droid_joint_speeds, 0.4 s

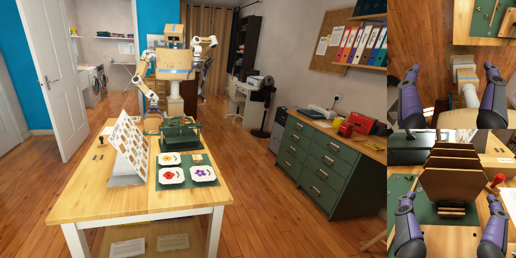R joints 34 27 -68 70 21 -38 150, 595 -271 891, 86 -8 -50, -9 -100 0, 126, tips 0 -81 142, 0 81 143. L joints 124 10 -104 90 -83 33 -102, 389 128 1183, 0 0 -100, 0 -100 0, 126, tips 0 75 146, 0 -74 147. Torso joints 617. Base. Camera 2071 -332 1464, -88 24 -41, 25 97 5

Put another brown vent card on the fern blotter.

[0.03, -0.22, 0.16, -0.46, -0.07, 0.29, -0.07, 0.01, 0.000, 0.030, 0.010, 0.000, -0.031, 0.012, 0.00, 0.00, 0.00, 0.01, 0.00, 0.00, 0.01, 0.00, 0.000, 0.000, 0.000, 0.000, 0.000, 0.000, 0.000, 0.000, 0.000, 0.000]
